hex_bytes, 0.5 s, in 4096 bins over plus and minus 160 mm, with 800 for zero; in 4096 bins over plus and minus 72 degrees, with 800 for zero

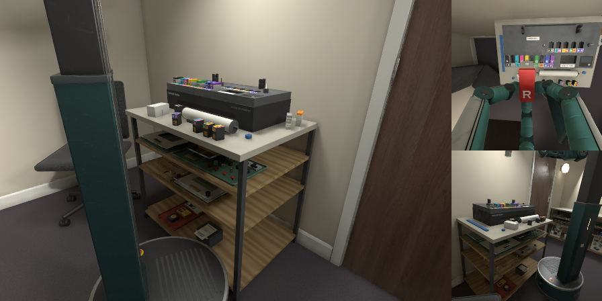R -158 -315 1327, 2 99 15, 26 14 -96, 22, tips 0 -20 152, 18 10 152, -16 9 151. Base. Camera 1107, 1 38 92, 100 -2 0

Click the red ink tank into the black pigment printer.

7EB82E92B800800800F2C8008007F37FF7FF7F2800800800800800800
